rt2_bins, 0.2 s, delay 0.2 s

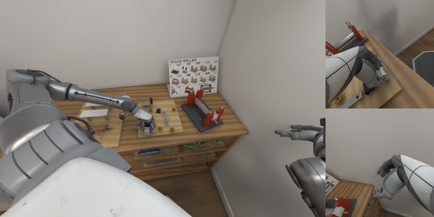R 587 -186 308, 50 50 -70, 70 -71 -1, 50, tips 13 18 134, 25 84 135, 6 84 136, -11 84 132. L 392 371 49, -14 -10 -99, -55 83 0, 24, tips 15 -31 134, 25 -71 135, 7 -71 135, -12 -69 132. Base. Head 36 47. Camera 119 49 688, 55 40 -73, 59 -81 0

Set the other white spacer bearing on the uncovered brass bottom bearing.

0 128 128 128 128 128 128 133 128 128 128 128 128 128 128 128 128 128 128 128 140 125 155 128 128 140 232 128 128 128 128 128 128 129 128 127 128 128 128 128 128 128 128 128
